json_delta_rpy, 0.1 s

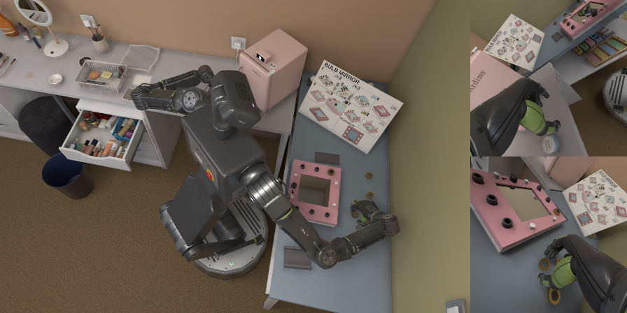R 435 -411 44, 0 4 -100, 34 94 3, 42, tips 15 19 125, 24 75 125, 6 76 125, -10 40 66, -21 39 59. L 254 339 137, -1 0 -100, -78 63 0, 37, tips 15 -12 124, 15 -82 125, 6 -44 74, -9 -41 66, -21 -39 60. Base. Camera -281 -530 1441, 27 41 -87, 84 -55 0

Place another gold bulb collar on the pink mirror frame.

{"right": {"position": {"x": 4.5, "y": 2.9, "z": -2.7}}}
